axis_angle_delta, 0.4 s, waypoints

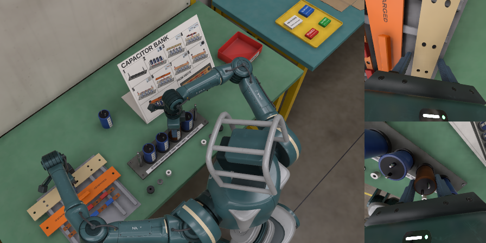R 402 -22 77, 0 -1 -100, 73 -68 0, 49. L 531 429 21, 0 2 -100, 100 1 0, 68. Base. Camera -191 476 1394, 39 -35 -85, -69 -72 -1

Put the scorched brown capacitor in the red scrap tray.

right position: 0.3 -1.0 12.7; rotation: 0.03 -0.03 -1.00 1.0; gripper: 4.0
left position: 0.0 -0.5 5.9; rotation: -0.46 0.45 -0.77 0.7
base: 0.0 0.0 0.0
